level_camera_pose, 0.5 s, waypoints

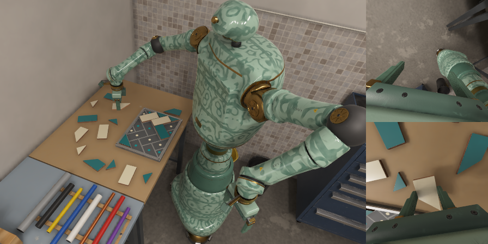R -289 948 1095, -1 100 1, -12 -1 99, 49. L 251 811 401, 0 100 0, -38 0 92, 110. Base. Camera 1808, 6 69 72, 100 -8 0
R428737524499600501488499599049 L563703350500600500462500592110 B500500500

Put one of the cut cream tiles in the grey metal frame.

R473738508499600500470500595039
